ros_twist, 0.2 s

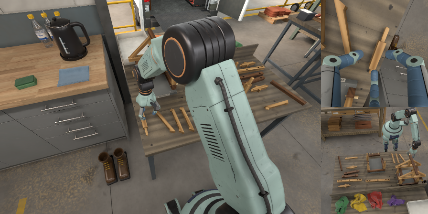R 488 125 889, -9 5 -99, 21 98 3, 52, tips 0 -34 147, 29 17 147, -29 17 147. Base. Head -17 53. Camera 43 188 1526, 58 -18 -80, -30 -96 0

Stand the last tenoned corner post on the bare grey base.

twist: {linear: {x: 0.031, y: 0.107, z: -0.110}, angular: {x: -0.14, y: -0.29, z: 0.61}}
gripper: {position: 0.052}
thumb: {thumb_x: 0.000, thumb_y: 0.000, thumb_z: 0.000}
index: {index_x: 0.000, index_y: 0.000, index_z: 0.000}
middle: {middle_x: 0.000, middle_y: 0.000, middle_z: 0.000}
cmd_vel: {linear: {x: 0.000, y: 0.000}, angular: {z: 0.00}}
head: {pan: 0.00, tilt: 0.00}
